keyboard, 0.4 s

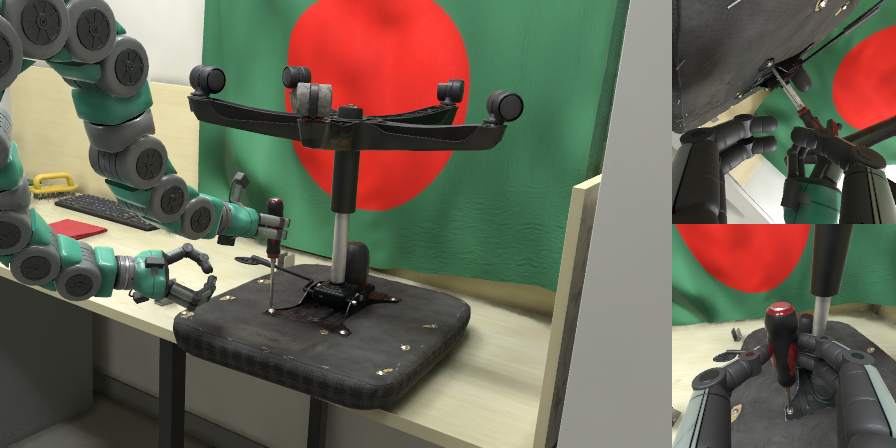R -97 346 1322, 54 25 80, 83 1 -56, 25, tips 0 -21 144, 12 21 146, -12 21 145. L -193 435 1261, 89 13 44, -27 -63 73, 12, tips 0 15 129, 12 -14 130, -12 -14 130. Camera 591, 2 25 97, 100 -7 0

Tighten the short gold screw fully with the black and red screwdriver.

R> d5 s1 q22 x15
